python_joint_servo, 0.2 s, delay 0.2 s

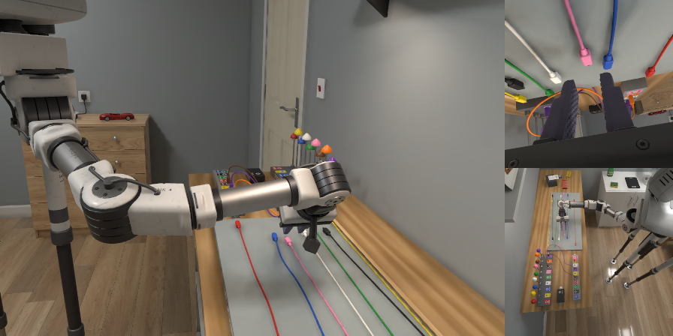R joints 43 73 -78 73 -65 92 97, 787 69 74, -29 65 -70, -91 -41 1, 24. Torso joints 642. Base. Camera 837 -734 442, -18 95 -28, 98 19 3
arm.servo_j([0.747, 1.275, -1.356, 1.273, -1.130, 1.612, 1.692])
arm.gripper.move(0.024)
torso.move(0.642)
base.move(0.000, 0.000, 0.000)

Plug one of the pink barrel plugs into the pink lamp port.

arm.servo_j([0.747, 1.270, -1.363, 1.273, -1.138, 1.605, 1.687])
